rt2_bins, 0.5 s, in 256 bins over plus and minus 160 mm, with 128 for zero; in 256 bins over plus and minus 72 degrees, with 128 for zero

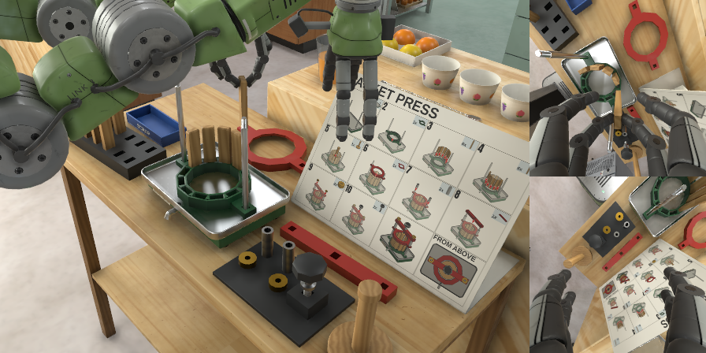R 569 -331 344, 0 1 -100, 64 77 1, 126, tips 18 -74 147, 18 74 147, -18 74 147, -18 -74 147. L 605 -43 281, -1 0 -100, 86 -50 -1, 53, tips 18 34 147, 18 -34 147, -18 -11 148, -18 12 148. Base. Camera -6 -782 728, 55 60 -58, 74 -67 1

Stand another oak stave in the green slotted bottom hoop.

0 128 128 128 128 128 128 0 128 128 128 128 128 128 128 128 128 128 128 128 127 124 59 128 128 125 148 128 128 128 128 128 128 128 128 128 128 128 128 128 128 128
